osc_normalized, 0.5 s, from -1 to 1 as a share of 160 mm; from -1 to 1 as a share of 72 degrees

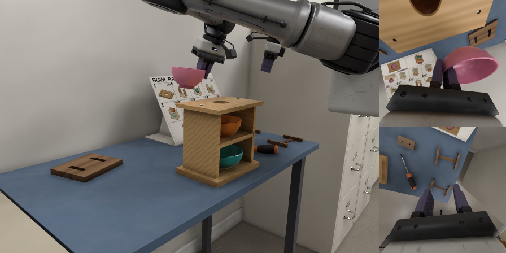R 424 -291 310, 28 -4 -96, 38 -92 15, 44. L 479 97 302, 33 8 -94, 48 84 24, 8. Base. Camera -71 915 368, 57 -79 -24, -81 -59 1

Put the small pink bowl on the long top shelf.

[0.000, 0.000, 0.000, 0.000, 0.000, 0.000, 0.07, -0.554, -0.145, 0.010, 0.001, 0.004, 0.109, 1.00, 0.000, 0.000, 0.000]
